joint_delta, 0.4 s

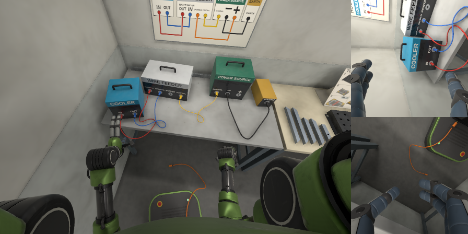R joints 20 -20 96 -33 -47 -119, 349 -354 865, 7 4 -100, -45 89 0, 34, tips 0 -26 145, 12 25 146, -12 25 147. L joints 1 -26 142 1 -85 -1, 459 223 1192, 94 0 -33, -33 0 -94, 126, tips 0 75 145, 12 -74 147, -12 -74 147. Torso joints 828. Base. Head -7 57. Camera 100 -8 1820, 54 -6 -84, -12 -99 0

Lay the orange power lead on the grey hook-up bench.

R500501497499501501501t500500500i500500500m500500500 L500498499500505501500 T494 B500500500
